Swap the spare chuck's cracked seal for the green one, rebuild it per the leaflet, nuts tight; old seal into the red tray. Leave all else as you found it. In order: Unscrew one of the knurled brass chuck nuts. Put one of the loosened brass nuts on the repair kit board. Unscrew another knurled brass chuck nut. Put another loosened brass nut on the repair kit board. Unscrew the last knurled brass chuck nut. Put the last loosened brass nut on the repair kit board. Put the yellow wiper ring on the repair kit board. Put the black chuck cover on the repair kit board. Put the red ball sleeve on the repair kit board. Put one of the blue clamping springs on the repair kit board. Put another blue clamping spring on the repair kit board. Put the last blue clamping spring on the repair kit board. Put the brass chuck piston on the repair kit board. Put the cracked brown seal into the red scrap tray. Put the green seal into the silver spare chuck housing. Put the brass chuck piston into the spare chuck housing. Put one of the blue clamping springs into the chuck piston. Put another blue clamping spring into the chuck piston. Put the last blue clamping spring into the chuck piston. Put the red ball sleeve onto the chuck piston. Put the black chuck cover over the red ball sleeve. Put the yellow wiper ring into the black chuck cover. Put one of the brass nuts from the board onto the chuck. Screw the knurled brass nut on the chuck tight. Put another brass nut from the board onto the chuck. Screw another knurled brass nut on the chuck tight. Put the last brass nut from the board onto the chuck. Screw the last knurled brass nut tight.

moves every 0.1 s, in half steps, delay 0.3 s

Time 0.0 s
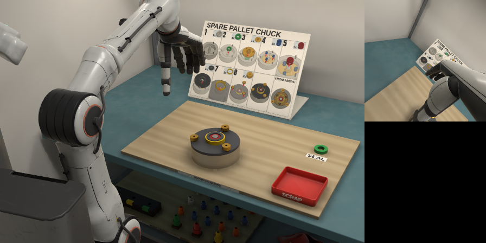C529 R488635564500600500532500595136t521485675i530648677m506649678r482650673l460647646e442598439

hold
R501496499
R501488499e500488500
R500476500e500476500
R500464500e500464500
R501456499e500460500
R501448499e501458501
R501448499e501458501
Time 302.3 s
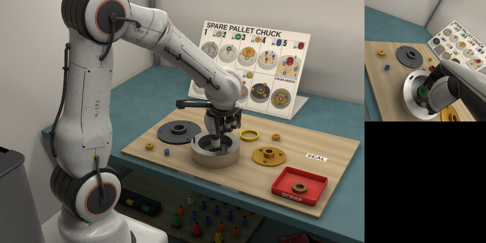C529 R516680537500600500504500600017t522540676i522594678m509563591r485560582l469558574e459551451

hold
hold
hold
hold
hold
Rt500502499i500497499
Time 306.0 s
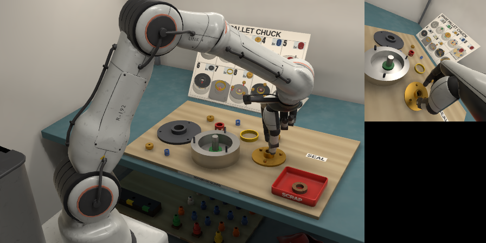C529 R556676531499600500498500600024t522535677i522599678m509561605r486557594l470555584e482561457

hold
R499502497
R499510497
R499516497
R498518499
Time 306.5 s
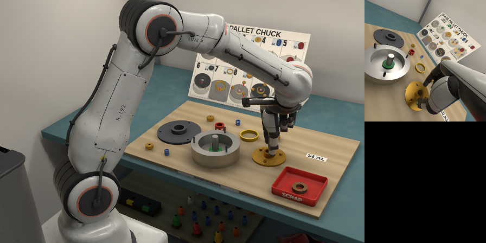C529 R556677532500600500498500600024t522535677i522599678m509561605r486557594l470555584e482561457

R498516499
R498512499500498500500
R498506499
hold
Rt499503500i499498500
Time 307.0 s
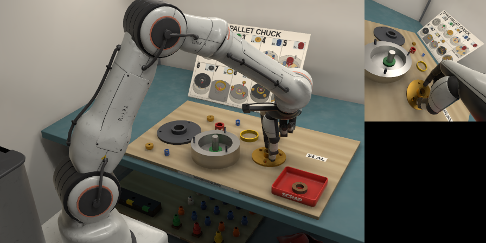C529 R556682531500600500498500600024t522535677i522599678m509561605r486557594l470555584e484562458

Rt499509500i499493500
Rt499512500i500488500
Rt501507498i501493498m500500499r500500499
Rt502512496i502488496m500500496r500500496l500501497
Rt502518494i503485495m500499495l501500496
Ri502485496m500500495r500500496l501501496
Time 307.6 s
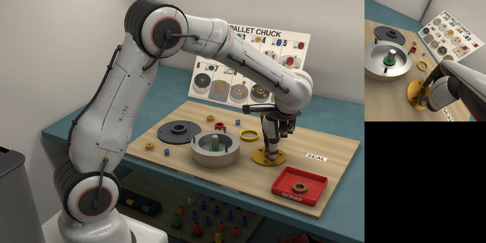C529 R556682531500600500497500600013t521542678i522591679m509561605r486557594l470555584e485562458

Rt501516496m500500495r500500496l501501496
Rm500500495r500500496
Rm500500496r500501496l500501497
Rm500500496r500501496l500501497
Rm500500496r500501496l500501497
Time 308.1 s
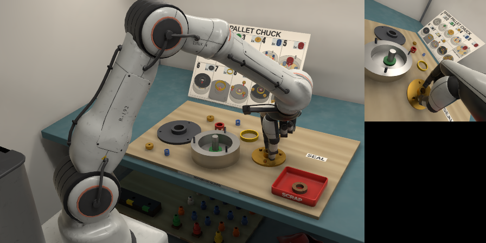C529 R556682531500600500497500600010t521544676i522589677m509562598r486557588l470557579e485562458

Rm500500496r500501496l500501497
hold
Rm500502498r499502498l500501498
hold
hold
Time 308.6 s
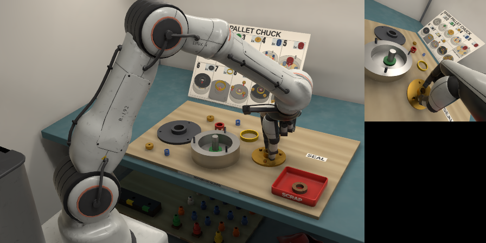C529 R556682531500600500497500600010t521544676i522589677m510562592r486558582l469559574e485562458

R498486499m500501499r500502499
R498472499
R498450499
R494430499
R478416502500502500500
R455416507
R427440512499504502500
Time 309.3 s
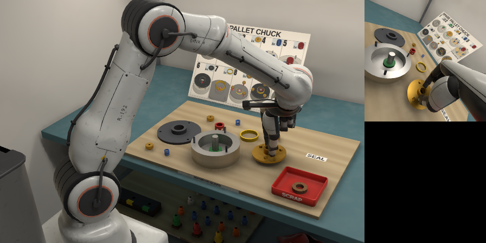C529 R556677531500600500497500600011t521544676i522590678m510564589r486561580l469559572e482561457

R408466513
R405484514500504500500
R415492513500504500500
R428498510
R439500507499502502500
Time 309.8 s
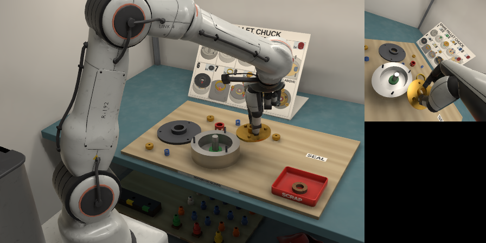C529 R541661534500600500500500600011t521544676i522590678m510564589r486561580l469559572e466553451

R443502508
R446504507502502501500
R461510504502502501500
R478512502
R493508501
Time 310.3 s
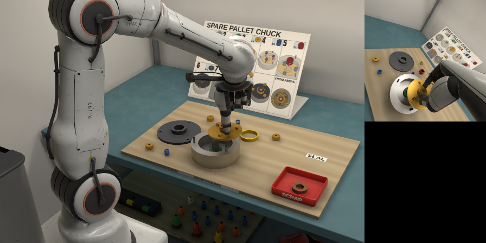C529 R522661536501600500503500600011t521544676i522590678m510564589r486561580l469559572e454550446

R498500499
hold
hold
R501496498500502500500
R501496498500504500500t503515496
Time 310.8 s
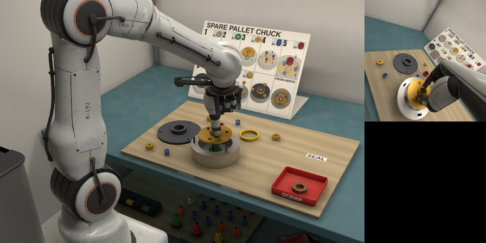C529 R516664537500600500504500600011t521544676i522590678m510564589r486561580l469559572e452550445

R501496498500506500500
R500496500500506500500
R498500499500504500500
R499504497
R499506497
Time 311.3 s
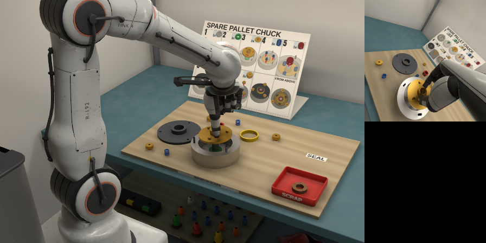C529 R516664537500600500507500600011t522544676i522590678m510564589r486561580l469559572e451550444

R499506497
R498506499500502500500
R501508498
R501508498
R499506497
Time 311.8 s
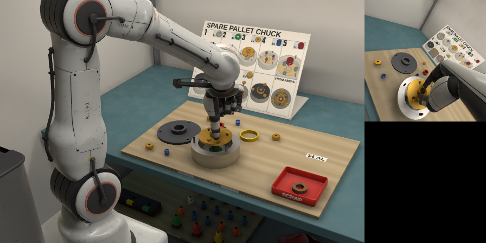C529 R516666537500600500509500600011t522544676i522590678m510564589r486561580l469559572e452550445

R498506499
R498506499
R501508498
R501508498
R499508497
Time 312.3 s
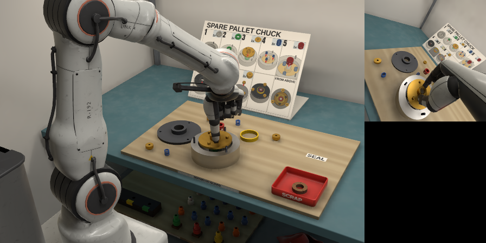C529 R516669537500600500510500600011t522544676i522590678m510564589r486561580l469559572e453550446

R498506499
R498506499
R499508497
R499508497
R499506497
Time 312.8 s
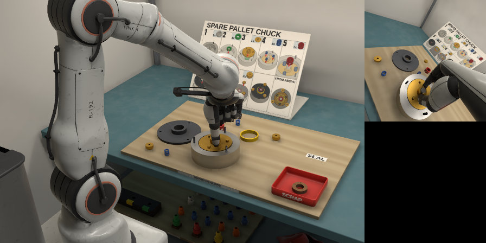C529 R516672537500600500510500600011t522544676i522590678m510564589r486561580l469559572e454550447

R501506498
R501508498
R498508499
R498506499
R499502497
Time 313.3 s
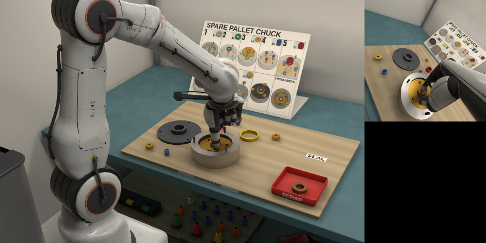C529 R516675537500600500509500600011t522544676i522590678m510564589r486561580l469559572e456550448

hold
R500496500
hold
hold
R499496497
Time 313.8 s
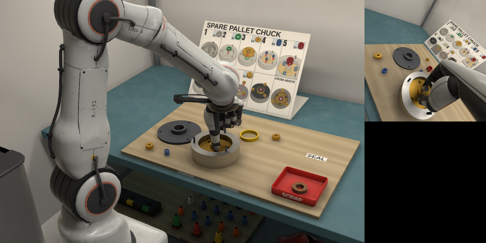C529 R516677537500600500509500600011t522544676i522590678m510564589r486561580l469559572e456551449

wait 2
R500500500t501512497i502488497
Rt500505499i500495499
R499498497t500499500i500501500
Rt500499500i500501500
Rt500498500i500502500
Rt500498500i500502500
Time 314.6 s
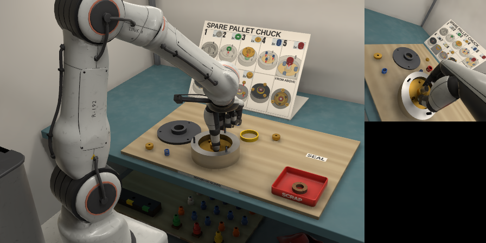C529 R516677537500600500510500600012t522544676i522590678m510564589r486561580l469559572e457551449

Rt500494500i500505500m500499502r500499501l500499501
Rt500494500i500506500m500497505r500499502l501497504
Rt500495500m499497510r500497509l501497508
Rm499498510r500497507l501497507
Rm499500509r500496506l500499503
Ri499501500m500502505r500498504l501500502
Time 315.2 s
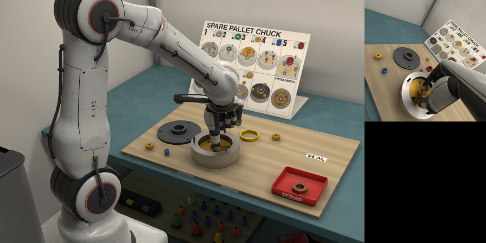C529 R516677537500600500510500600021t522537677i522596678m510563591r486560581l469558574e456551449

Rm500501503r500500503l501500502
Rm500501503r500500502
Rr500501502l500500503
R500490500r500501502
R500478500
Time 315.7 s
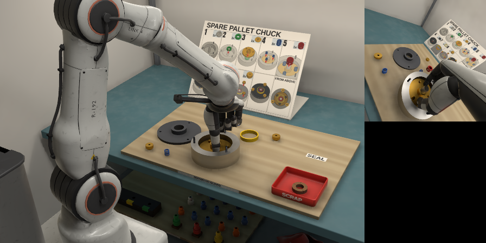C529 R516677537500600500509500600024t521535677i521600678m509562603r486556591l470555581e456551449

R498458499i500498500
R500446500t500501500
R506446510t500502500
R512458523t500507499i500494499m500500498r500500498l501500499
R516474536t500501500i500499500m500500501r500500501l501500500
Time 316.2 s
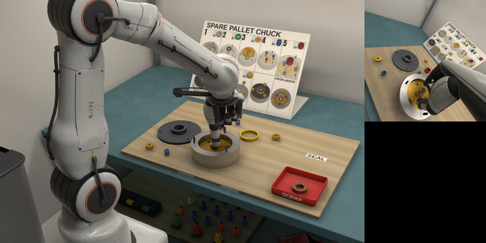C529 R516670537500600500510500600024t521535677i521600678m509562605r486557593l469555584e454550447

R522486547500502500500t500505499i500494499m500500499r500500499l500500499
R525496550t500497501i500500501m500500501r500500501l500500501
R526496553500502500500
R530498565503504499500
R537498578503504499500
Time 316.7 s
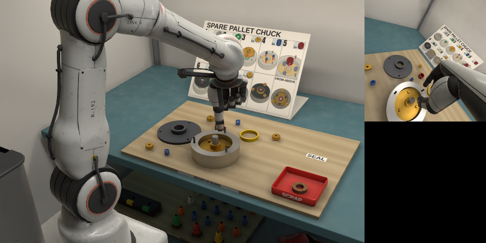C529 R521662546500600500510501599017t522540676i522595677m509561604r486557593l470555584e455550449

R540500584501504498500
R544502590
R540516588504504497500
R538536580
R526554553504504497500
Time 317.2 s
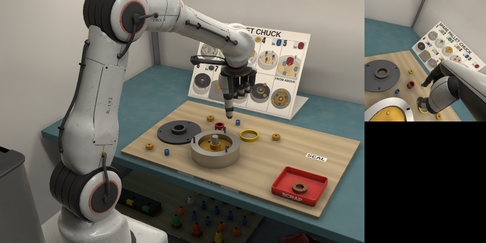C529 R530662567499600498513502599021t521537677i522597679m509561605r486557593l470555585e466556462

R513564530
R506552510
R502532501
R499514497
hold
